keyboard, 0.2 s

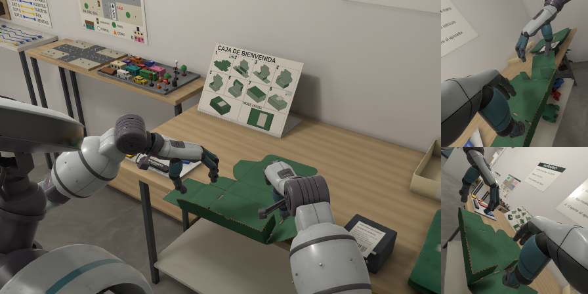R 147 750 964, 7 89 44, -23 -42 88, 86, tips 21 4 153, 30 111 155, 6 111 154. L -76 768 1057, 24 97 11, -92 26 -30, 72, tips 21 -12 153, 30 -104 155, 6 -105 154. Base. Camera 898, -1 52 85, 100 1 0

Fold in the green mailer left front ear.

R> a11 f6 w22 k7 q11 l2 middle 0 -1 0 L> a31 r5 s9 q13 l4
